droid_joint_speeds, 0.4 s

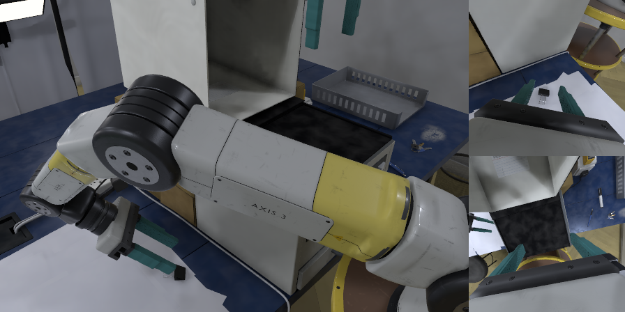R joints -11 5 1 97 -9 80 14, 498 -124 444, 0 0 -100, 0 -100 0, 110. L joints 29 64 10 67 5 88 -152, 557 260 67, -48 -56 -67, -76 65 0, 58. Camera 60 555 689, 60 -57 -56, -69 -72 0

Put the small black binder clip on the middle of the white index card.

[0.00, 0.00, 0.00, 0.00, 0.00, 0.00, 0.00, 0.00, 0.01, 0.13, 0.00, 0.02, -0.02, -0.16, -0.01, 0.84]
